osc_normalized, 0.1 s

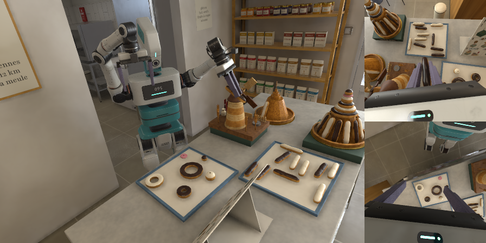R 417 -144 466, 0 0 -100, 0 100 0, 128. L 586 309 377, 34 29 -89, 65 -76 0, 24. Base. Camera 1528 -261 822, -85 24 -47, 33 94 -11

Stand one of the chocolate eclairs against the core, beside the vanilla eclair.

[0.000, 0.000, 0.000, 0.000, 0.000, 0.000, -1.00, 0.000, 0.000, 0.000, 0.000, 0.000, 0.000, 0.68, -0.024, 0.003, 0.059]
